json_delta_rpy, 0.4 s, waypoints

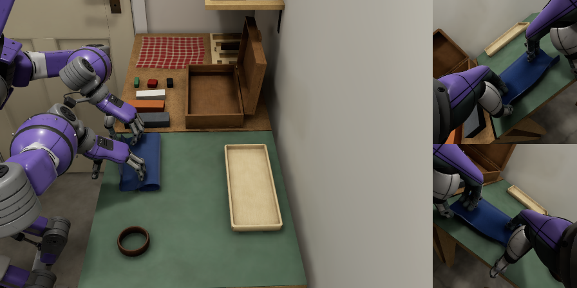R 434 -39 880, -1 5 -100, 99 14 0, 96, tips 15 -12 123, 21 102 125, 4 106 125, -13 104 123. L 433 93 879, -1 -5 -100, -99 13 0, 32, tips 15 -23 124, 21 -71 125, 4 -70 125, -13 -70 121. Base. Camera 649 -789 1634, 4 75 -66, 100 -4 2

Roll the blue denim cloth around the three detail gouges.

{"right": {"position": {"x": -35.5, "y": -5.5, "z": -7.0}, "rotation": {"roll": -1.3, "pitch": 9.1, "yaw": -0.2}, "thumb": {"thumb_x": 0.0, "thumb_y": -0.5, "thumb_z": -0.2}, "index": {"index_x": 0.1, "index_y": 4.1, "index_z": -1.7}, "middle": {"middle_x": 0.1, "middle_y": 1.2, "middle_z": -0.3}, "ring": {"ring_x": 0.4, "ring_y": 2.9, "ring_z": -1.1}}, "left": {"position": {"x": -31.6, "y": 3.3, "z": -8.7}, "rotation": {"roll": 1.2, "pitch": 8.1, "yaw": 0.1}, "grip": 0.34, "thumb": {"thumb_x": -0.1, "thumb_y": 0.7, "thumb_z": 0.2}, "index": {"index_x": -0.1, "index_y": -0.3, "index_z": 0.1}, "middle": {"middle_x": 0.0, "middle_y": -0.2, "middle_z": 0.0}, "ring": {"ring_x": -0.3, "ring_y": 0.1, "ring_z": 0.6}}}
